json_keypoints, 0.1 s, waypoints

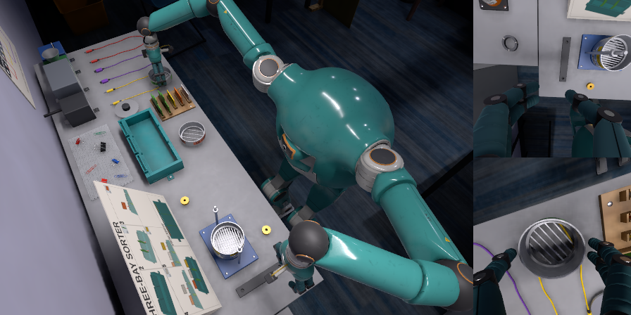R 295 -716 39, -1 0 -100, 33 94 0, 112, tips 0 -65 145, 12 64 147, -12 64 146. L 441 283 218, 0 0 -100, -9 -100 0, 40, tips 0 29 146, 12 -28 147, -12 -28 147. Base. Camera 648 342 1007, -32 -43 -84, -81 59 0
{"right": {"points": [295.7, -716.6, 158.8, 273.0, -778.5, 38.8, 316.7, -654.2, 38.8], "thumb": [0.0, -65.1, 145.0], "index": [11.5, 63.6, 146.6], "middle": [-11.5, 63.9, 146.5]}, "left": {"points": [440.5, 282.3, 337.9, 438.2, 252.9, 217.8, 443.8, 312.4, 218.0], "thumb": [0.0, 29.1, 145.6], "index": [11.5, -27.9, 146.6], "middle": [-11.5, -27.9, 146.6]}, "base": [0.0, 0.0, 0.000]}

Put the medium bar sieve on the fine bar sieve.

{"right": {"points": [295.3, -716.5, 150.8, 272.7, -778.2, 30.8, 317.0, -654.6, 30.8], "thumb": [0.0, -65.0, 145.0], "index": [11.5, 63.7, 146.5], "middle": [-11.5, 63.6, 146.4]}, "left": {"points": [442.0, 283.0, 337.6, 439.3, 253.3, 217.5, 444.5, 313.1, 217.6], "thumb": [0.0, 29.3, 145.4], "index": [11.5, -28.1, 146.3], "middle": [-11.5, -28.1, 146.3]}, "base": [0.1, 0.2, 0.000]}
